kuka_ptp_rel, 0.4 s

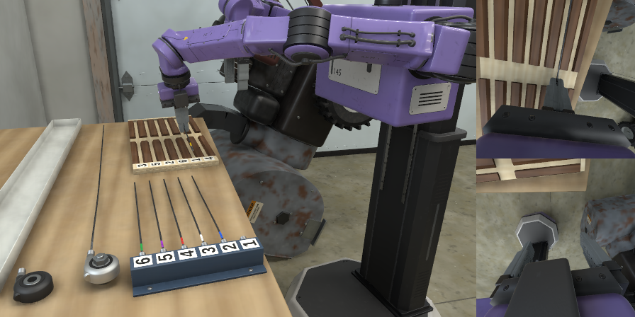R joints 164 83 31 141 68 115 -164, 326 -278 126, 0 0 -100, 0 -100 0, 94. L joints 99 -22 65 39 -23 -89 164, 510 -184 41, -13 -19 -97, -99 10 11, 2. Torso joints 646. Camera 751 815 367, -34 -86 -38, -93 37 0

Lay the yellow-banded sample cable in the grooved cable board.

R: PTP_REL {A1 0.14, A2 0.39, A3 -0.16, A4 0.07, A5 -0.39, A6 0.33, A7 -0.25}
L: PTP_REL {A1 -3.06, A2 -0.28, A3 3.90, A4 -1.52, A5 -5.33, A6 -1.10, A7 0.94}
L: GRIP(0.0)
